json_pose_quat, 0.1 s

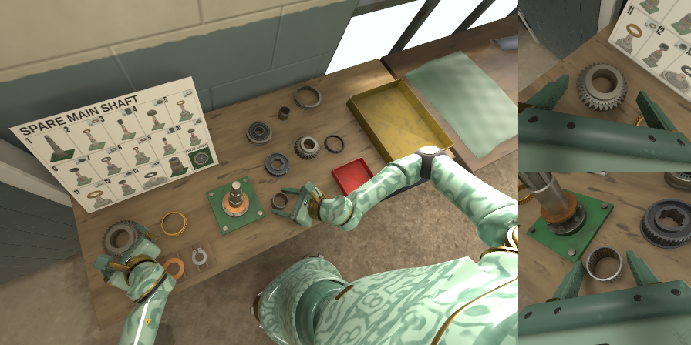R 452 -25 33, 63 37 -68, 51 -86 1, 68. L 580 417 78, 71 26 -65, 34 -94 0, 110. Base. Camera 369 205 783, 25 -28 -93, -56 -82 10
{"right": {"position": [0.452, -0.025, 0.033], "rotation": [0.102, -0.884, -0.242, -0.387], "gripper": 0.068}, "left": {"position": [0.580, 0.417, 0.078], "rotation": [0.072, -0.894, -0.159, -0.412], "gripper": 0.110}, "base": [0.000, 0.000, 0.000]}

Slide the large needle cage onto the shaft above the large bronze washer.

{"right": {"gripper": 0.028}}
